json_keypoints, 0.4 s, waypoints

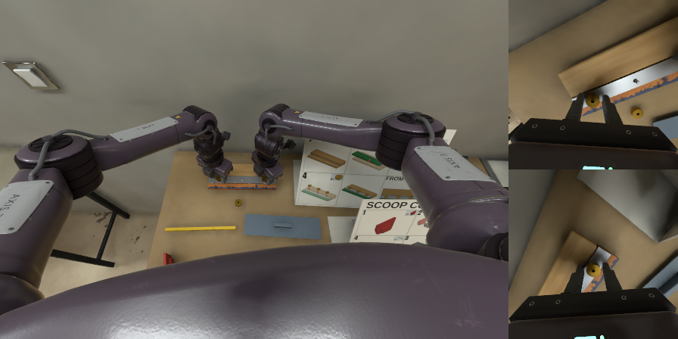R 481 -103 882, 0 0 -100, -88 -48 0, 35. L 506 65 882, 0 0 -100, -62 -79 0, 34. Base. Head -8 60. Camera 124 -10 1585, 49 -7 -87, -14 -99 0
{"right": {"points": [480.6, -103.6, 1002.1, 504.8, -89.9, 882.2, 456.7, -116.0, 882.0]}, "left": {"points": [506.5, 64.8, 1001.5, 489.8, 43.4, 881.5, 523.1, 86.0, 881.5]}, "base": [0.0, 0.0, 0.000], "head": [-0.142, 1.048]}

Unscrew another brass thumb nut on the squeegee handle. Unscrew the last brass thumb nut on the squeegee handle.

{"right": {"points": [479.9, -103.3, 1001.6, 505.5, -113.4, 881.7, 455.1, -92.2, 881.6]}, "left": {"points": [506.1, 65.1, 1001.5, 479.0, 64.9, 881.5, 533.1, 65.5, 881.5]}, "base": [0.0, 0.1, 0.000], "head": [-0.144, 1.047]}
